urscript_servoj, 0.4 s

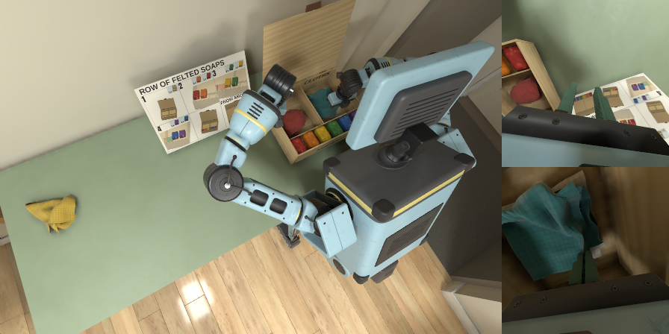R joints 130 38 -101 116 93 -88 83, 448 -170 857, -3 -11 -99, -11 -99 11, 2. L joints 151 48 -89 107 -68 115 33, 441 270 1080, -2 17 -98, 48 87 14, 32. Torso joints 341. Base. Camera 131 556 1868, 22 -23 -95, -46 -88 10
servoj([2.2678, 0.6689, -1.7691, 2.0165, 1.6263, -1.5389, 1.4482]) # right
rq_move(250) # right
servoj([2.6351, 0.8463, -1.5612, 1.8738, -1.1833, 2.0020, 0.5687]) # left
rq_move(182) # left
set_torso([0.341])
set_base([0.000, 0.000, 0.0000])

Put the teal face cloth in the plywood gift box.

servoj([2.2917, 0.6555, -1.7656, 1.9894, 1.6436, -1.5891, 1.3727]) # right
rq_move(245) # right
